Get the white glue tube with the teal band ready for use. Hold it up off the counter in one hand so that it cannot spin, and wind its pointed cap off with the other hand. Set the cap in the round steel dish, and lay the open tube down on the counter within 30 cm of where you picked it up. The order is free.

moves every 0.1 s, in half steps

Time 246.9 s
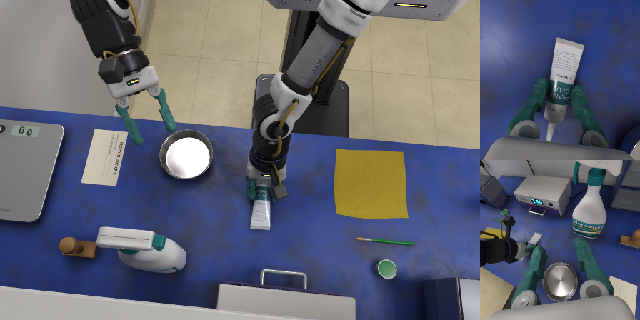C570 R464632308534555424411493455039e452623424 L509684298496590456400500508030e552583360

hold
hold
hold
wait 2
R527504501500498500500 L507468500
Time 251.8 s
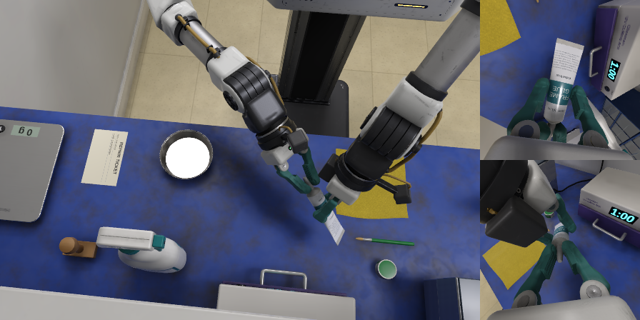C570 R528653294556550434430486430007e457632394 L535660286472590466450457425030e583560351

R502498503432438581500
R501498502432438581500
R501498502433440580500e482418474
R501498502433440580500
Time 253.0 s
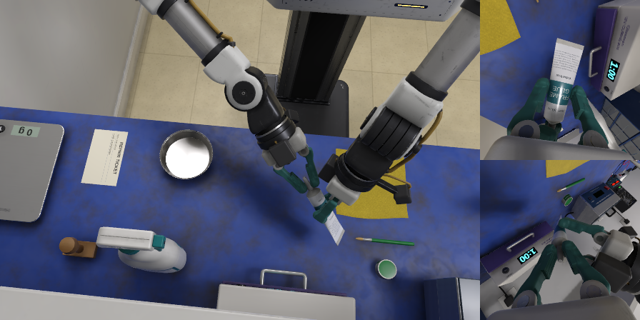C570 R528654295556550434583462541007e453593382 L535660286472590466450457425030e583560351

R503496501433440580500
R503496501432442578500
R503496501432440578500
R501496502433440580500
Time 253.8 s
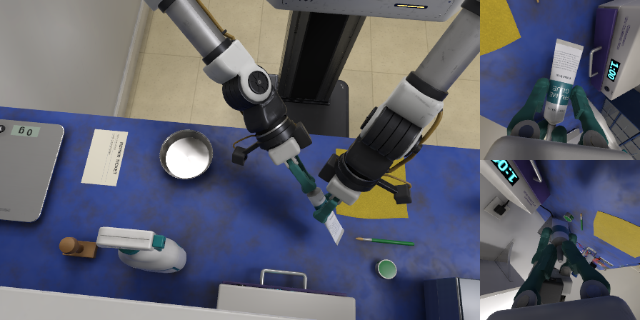C570 R528653294556551434501579561007e456585379 L535660286472590467450457425030e584560351

R501498502432440578500
R501498502432440578500e520462484
R502498503437444575512
R504496502458464548500
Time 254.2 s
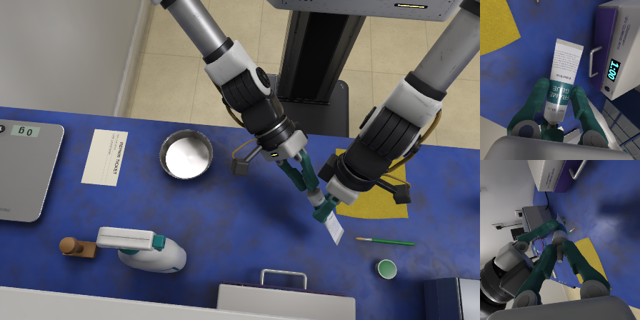C570 R528653294556550434442580512007e460579376 L535660286473590466450457425030e583560351

R504498502481484522500
hold
hold
hold
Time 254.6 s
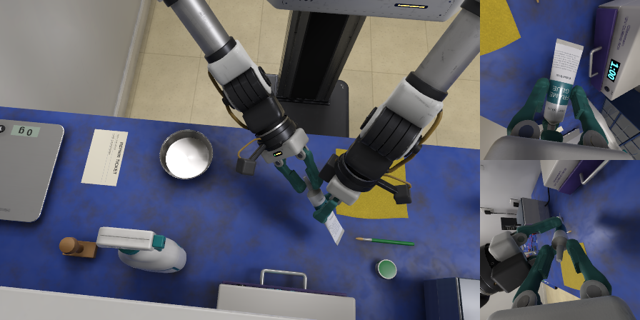C570 R528653294556550434433575501019e461577375 L535660286472590466450457425030e583560351

R504498502504504495500
R504498502526522470500
R504498502548544443500
R501498502564558424500
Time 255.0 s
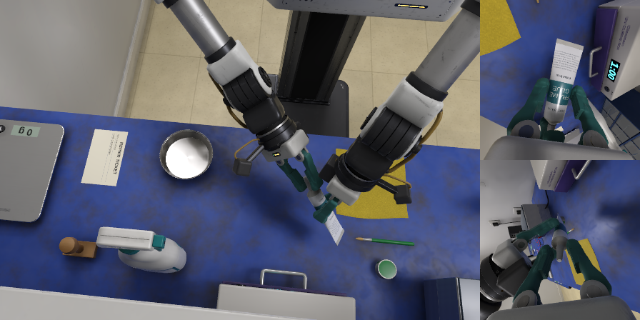C570 R528653294556551434449584521019e460579376 L535660286472590466450457425030e583560351

R501498502567560420500
R501498502567560420500
R501498502567560420500
R502498503565560421500
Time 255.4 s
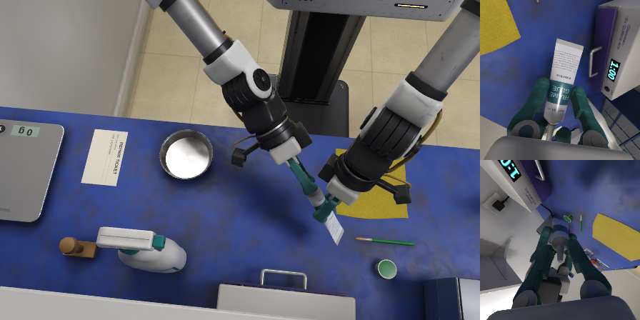C570 R528653294556551434504578563019e457584378 L535660286472590466450457425030e583560351

R501498502567560420500
R501498502565560421500
R503498501565560421500
R502498503565560421500
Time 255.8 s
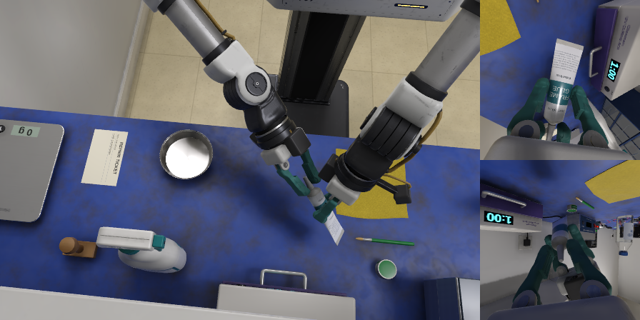C570 R528653294556550434568518571019e455588380 L535660286472590466450457425030e583560351

R502498503565558421500
R501498502567560420500
R503498501567560420500e493526507
R501500502567560420500
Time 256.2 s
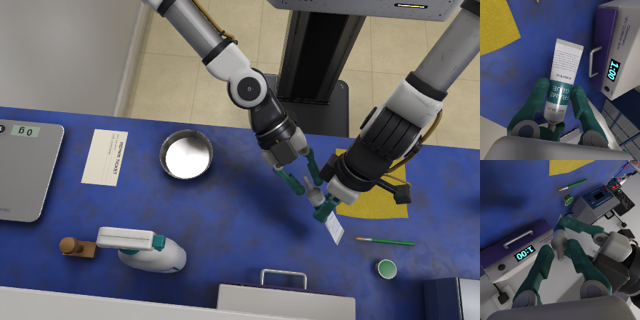C570 R528653294555550434582452532019e453592381 L535660286472590466450457425030e583560351

R502498503567560420500
R502498503567560420500
R502498503567560420500e492542513
R504498502567560420500
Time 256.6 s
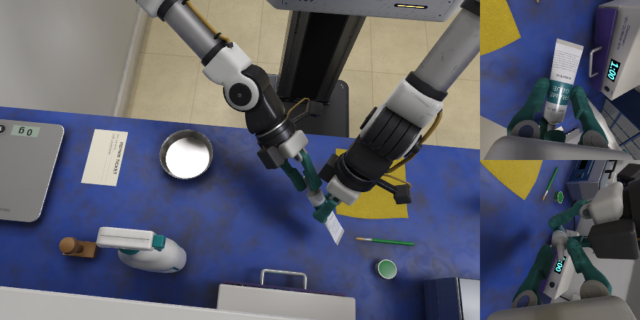C570 R528653294556550434544415473019e452598384 L535660286472590466450457425030e583560351

R504498502565558421500
R502498503565560421500e499574523
R502498503565560421500e502588530
R502498503567560420500
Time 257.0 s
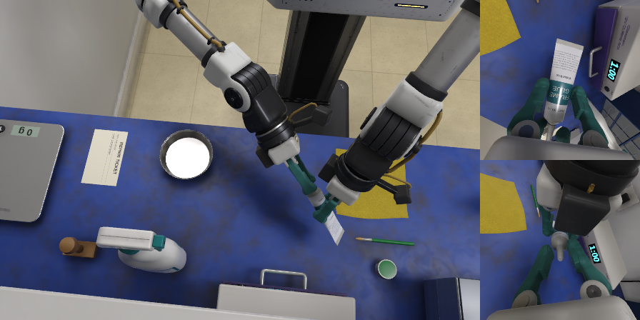C570 R528653295556550434481430431019e451612388 L535660286472590467450457425030e583560351

R503498501567560420500
R503498501567560420500e525588522
R503498501562556428500
R502498503542538452500
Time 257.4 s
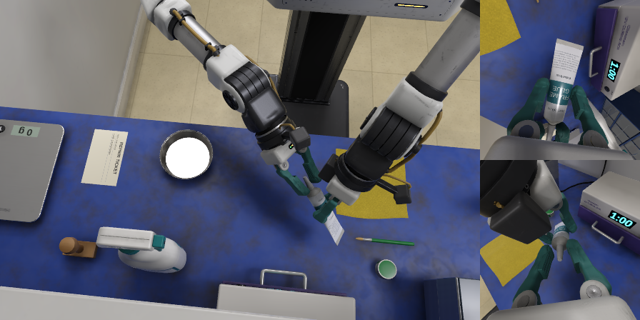C570 R528653294556550434429488430019e455628393 L535660286472590467450457425030e583560351

hold
R501498502502504496500
R503498501498500501489
hold
hold
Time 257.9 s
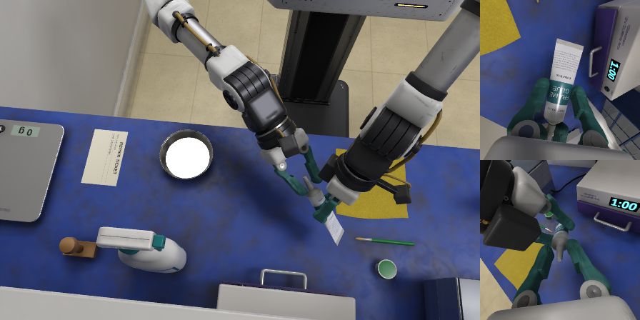C570 R528653294556550434423500436019e456630394 L535660286472590466450457425030e583560351

hold
hold
hold
hold
hold
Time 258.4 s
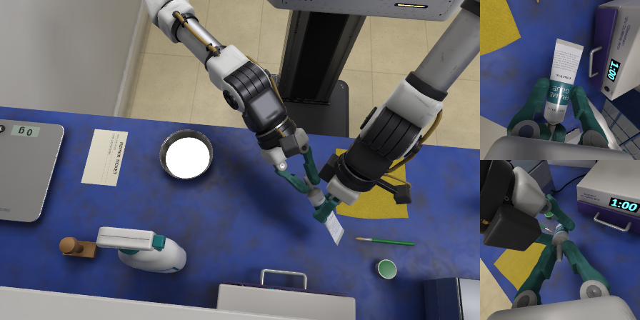C570 R528653294556550434423500436008e456630394 L535660286472590466450457425030e583560351

R502498503487488516500
R502500503463466545500
R502498503441448570500e478436481
R501498502433440580500
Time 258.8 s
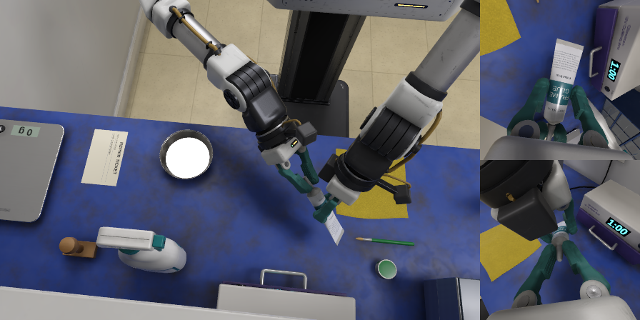C570 R528653294555550433446461426008e453624392 L535660286472590466450457425030e583560351

R501498502432438581500
R501498502432438581500e490412471
R501498502432438581500
R502498503433440580500
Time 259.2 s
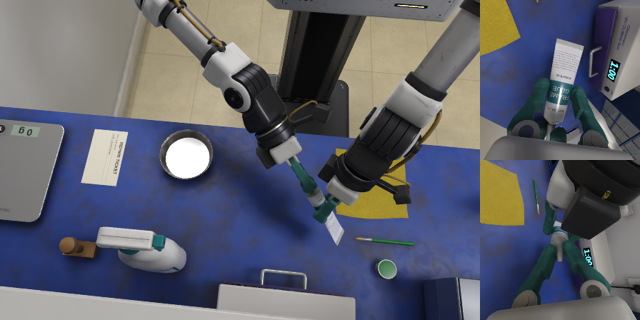C570 R528653294556550434509417445008e451608387 L535660286472590466450457425030e583560351

R502498503433440582500
R501498502433440582500
R501498502435440581500
R501498502433438580500
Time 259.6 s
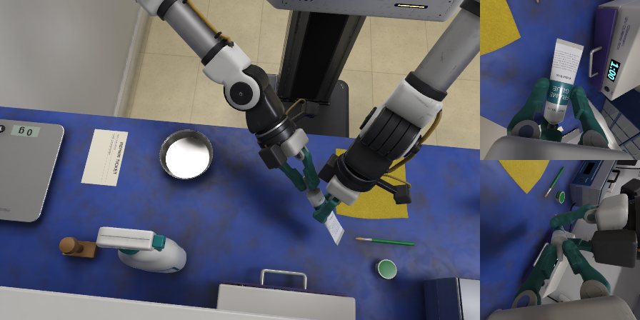C570 R528653295556550434567426500008e452596383 L535660286472590466450457425030e583560351

R501498502432438581500
R501498502433440580500
R503498501432440581500
R503498501432440581500
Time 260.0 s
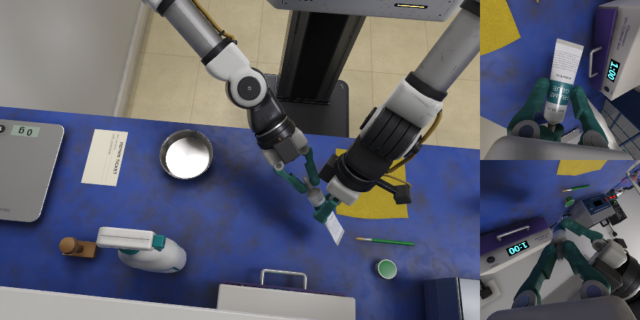C570 R528653295556550434581481555008e454591381 L535660286472590466450457425030e583560351

R501498502432440581500
R501498502433440580500
R502496503433440580500
R504498502433442580500
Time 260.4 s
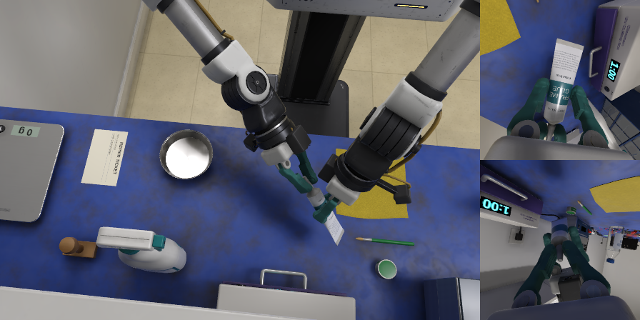C570 R528653295556550434545548575008e455587379 L535660286472590466450457425030e583560351

R503498501432442581500e507482493
R503498501432440581500
R501496502432440581500
R501496502432440581500
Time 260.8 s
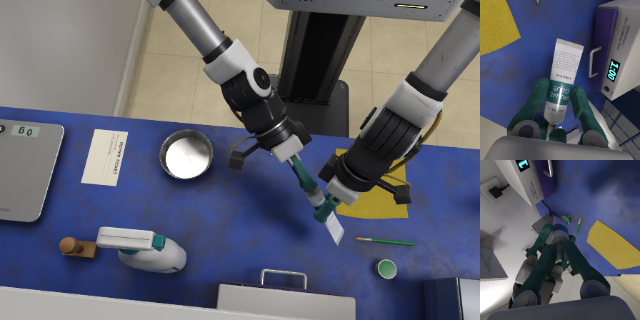C570 R528653295556550434489584554008e457583378 L535660286472590466450457425030e583560351

R502496503447452563500
R500494507471474535500
R497492509491492511500
R495492511
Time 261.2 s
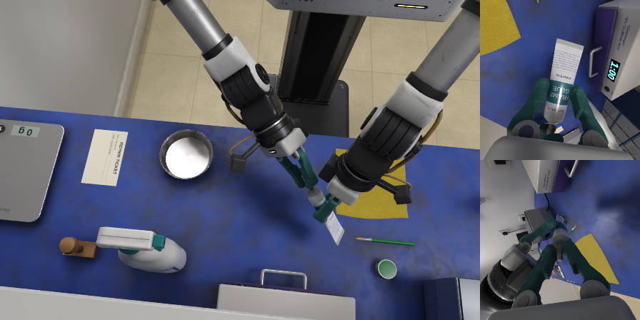C570 R527652296556550434455585526008e458579378 L535660286472590467450457425030e583560351

R495492511
R495492511
R494492509
R495492511
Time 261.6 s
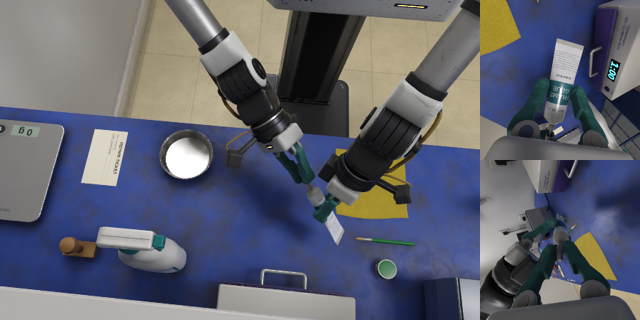C570 R526651297556550434455585527008e457579380 L535660286472590467450457425030e583560351

R495492511
R495490511
R495490511
hold
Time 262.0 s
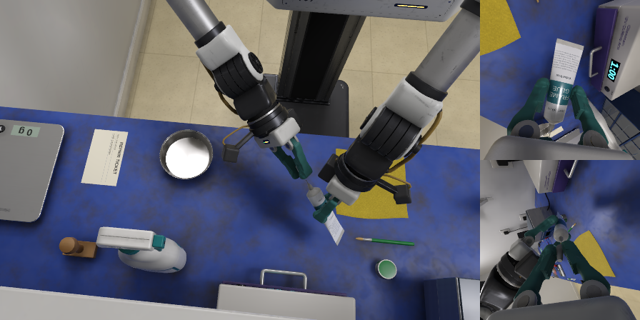C570 R524650299556550434455585527008e456578383 L535660286472590466450457425030e583560351

hold
hold
R485498510501500504500 L497502502499502498500
R466500518502502511500 L492506503498506497500
R449502525506502520500 L483508507493514490500
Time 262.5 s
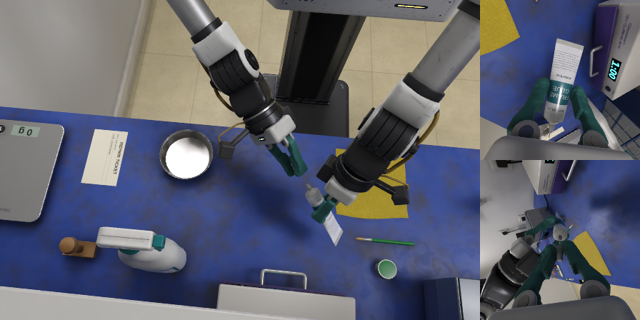C570 R521650300554552434453584527008e456576385 L534661286473590466448457426030e582561351

R444508524508504529500 L476508511490522485500
R440510522509504535500 L470506516488528482500
R440512522510504536500 L468506517486530480500
R440514522512502535500 L468506520485532479500
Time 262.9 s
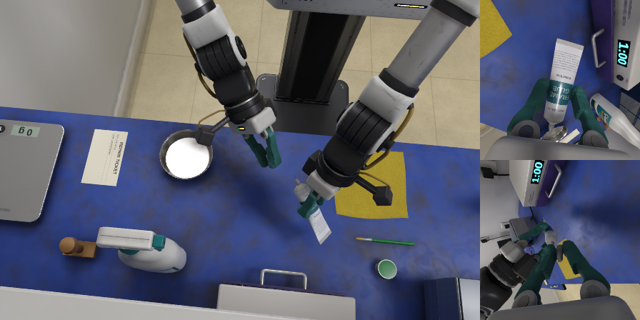C570 R510652305540565436438571533008e462563387 L529663288477591464432459439030e576562353

R438514523512502535500 L466508521487532477500
R438514523514502534500 L466508521489532476500
R437514521515502536500 L468510520489532476500
R439518520515502536500 L469510519489534476500
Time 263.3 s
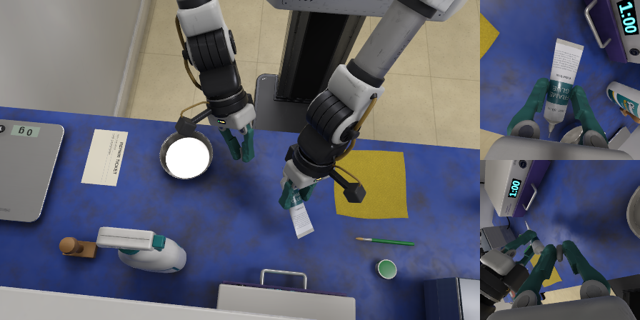C570 R497655309524578442424552539008e472553385 L522665292483591461415467459030e568565357

R440518522515502536500 L469512519489534476500
R440518522515500536500 L469514519490534475500
R438518523518500536500 L470516520490532475500
R437520521519500535500 L472518519491532477500
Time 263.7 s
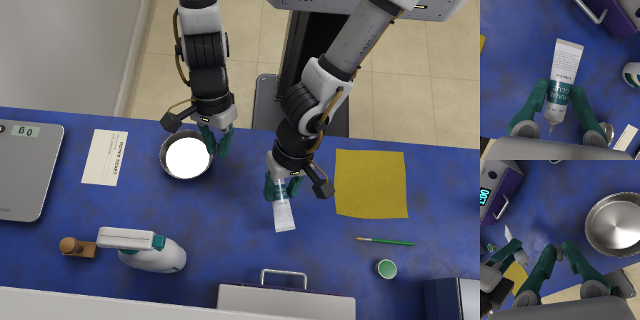C570 R485659313505586450415530543008e484547379 L515668295489590459404480482030e561568359

R439522520519500535500 L475520517491532477500
R443524520518500534500 L480522514492530478500
R445526519516500530500 L485524513494526480500
R451526517513500523500 L490522510497520485500
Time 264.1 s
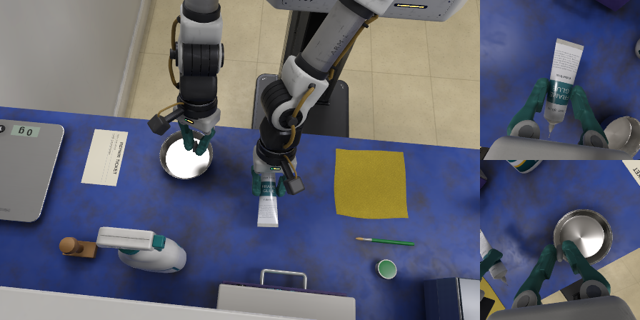C570 R474664316487591460411507545008e496548371 L511673298494590456400494502030e556573361

R460530516507500514500 L493522507498514489500
R474530511 L496522505498508494500
R486528507 L498518504
R493518505
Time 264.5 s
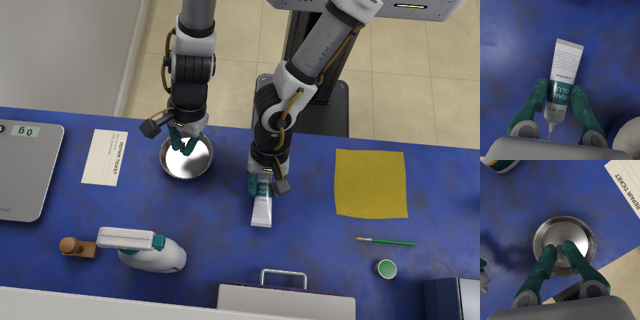C570 R468671318482591463411500545008e497552365 L509677298496589456400500509030e554578361

hold
hold
hold
hold
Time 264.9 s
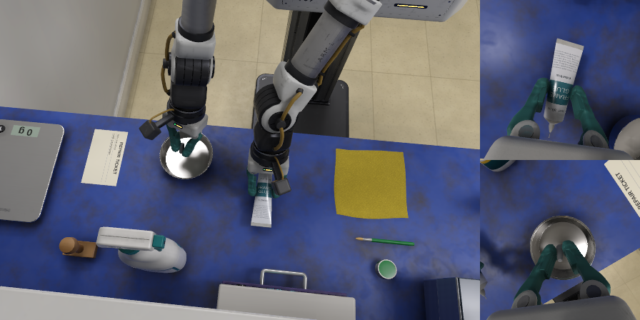C570 R467672318481591463411500545008e497553364 L509677298496589455400500508030e554578361

R507514507 L501510502
R512530514 L501520502
R515544514 L503526501
R508542509500498500500 L503520501
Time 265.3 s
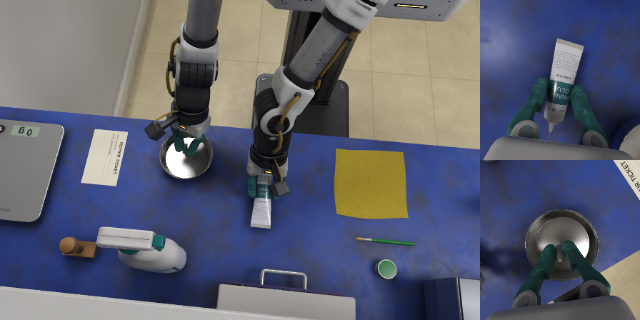C570 R469677320482591463411500545008e499557360 L509681298496589455400500508030e553580361

R505536504 L502516503
R502526503 L501512504
hold
R502502503
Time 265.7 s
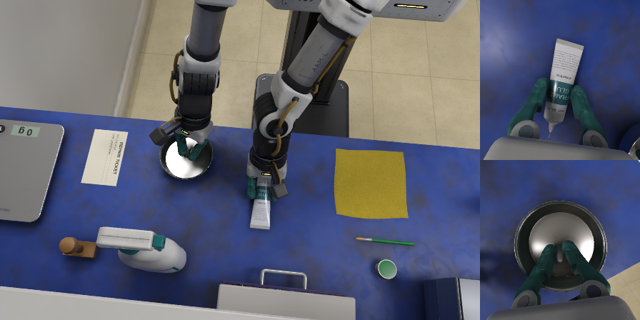C570 R469683320482591463410500544008e499561356 L509684298496589455400500508030e553583361

hold
hold
R501498502500500500518 L503498501500500500518
hold
hold
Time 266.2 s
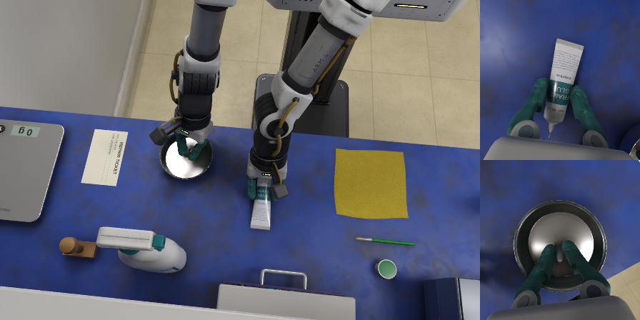C570 R469683320482591463410500545008e499561356 L509684298496589455400500508032e553583360

hold
hold
hold
R501486502 L502484503e499490506
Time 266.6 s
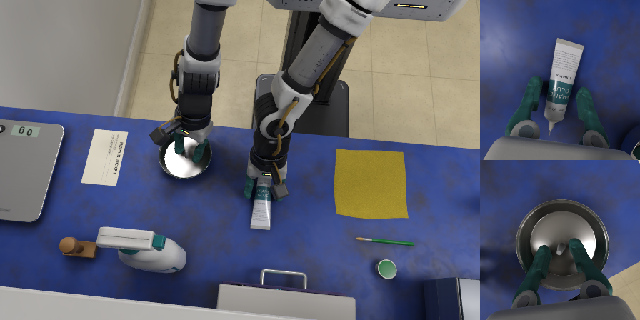C570 R469682320482591463410500544026e499561356 L509684298496589455400500508048e553583360

R501464502 L505458504e504468509
R498436501 L513428508
R494414502 L523406513
R487404502 L538400520
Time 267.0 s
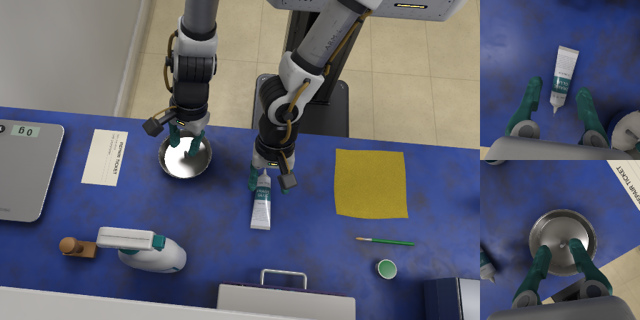C570 R468670320482591463410500544026e498553363 L512670300496589455400499508048e555573363

R479404505 L550404524
R473414504 L556420525
R469426504 L556434525
R475446503 L544454521
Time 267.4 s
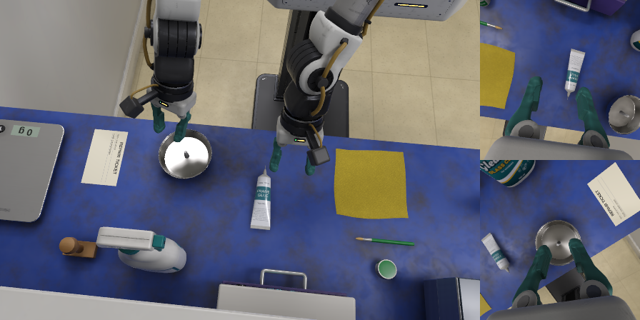C570 R464656321482591463410500545026e491544380 L521657304495589455400499509048e563557368

L525476512
R498490501
hold
hold
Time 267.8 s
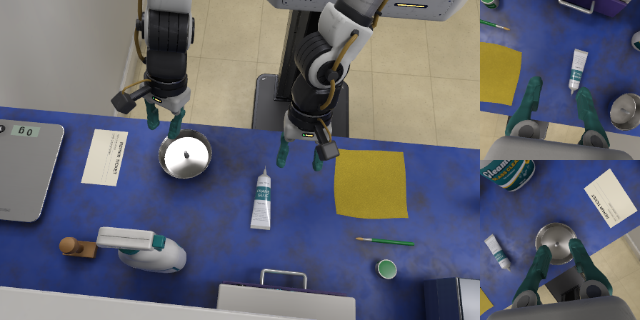C570 R462653321482591463410500545026e488543384 L524654305496589455400500508048e566554370

hold
hold
hold
hold
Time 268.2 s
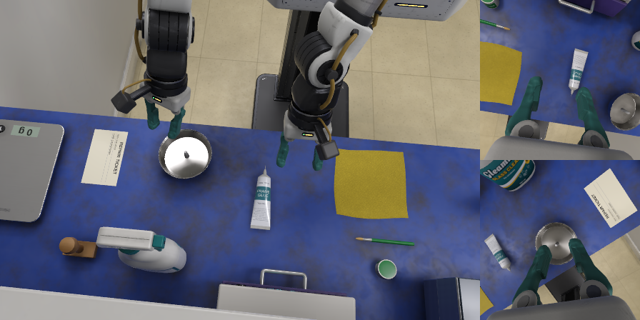C570 R462652321482591463410500545026e488543384 L524654305496589455400500508048e566554370

hold
hold
hold
hold
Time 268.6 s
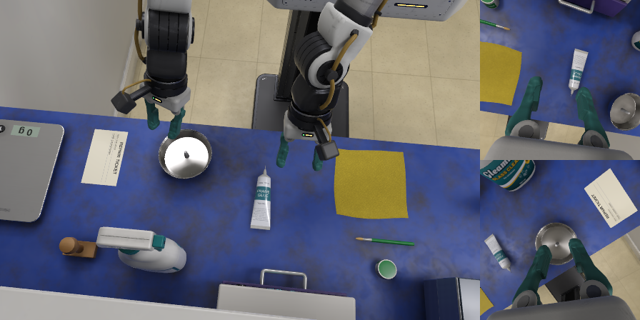C570 R462653321482591463410500544026e488543384 L524654305496589455400500508048e566554370

hold
hold
hold
hold
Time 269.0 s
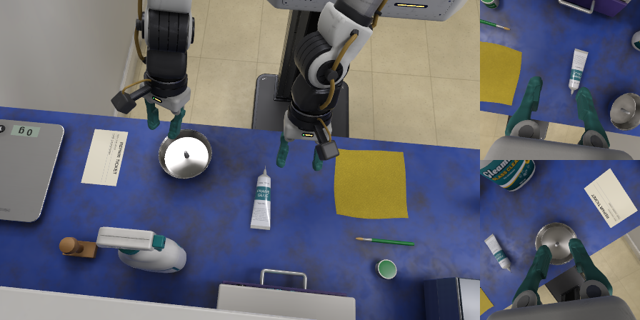C570 R462653321482591463410500544026e488543384 L524654305496589455400500508048e566554370

done
